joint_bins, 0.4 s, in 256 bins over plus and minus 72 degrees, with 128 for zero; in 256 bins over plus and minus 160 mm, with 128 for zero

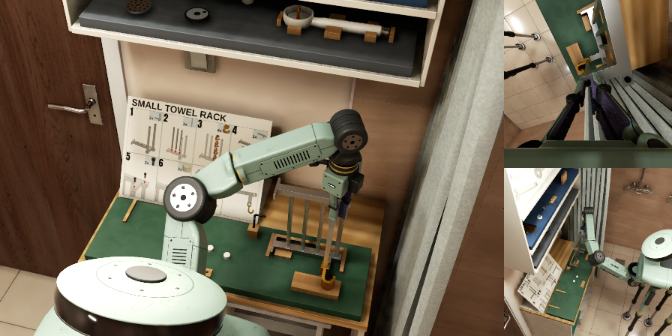R joints -17 122 74 77 60 110 -137, 663 -246 280, 0 0 -100, 92 -39 0, 8. Torso joints 609. Base. Camera -354 -265 1375, 71 15 -69, 22 -97 1

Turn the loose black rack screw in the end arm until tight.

130 119 117 130 138 136 214 1 128 128 128 128
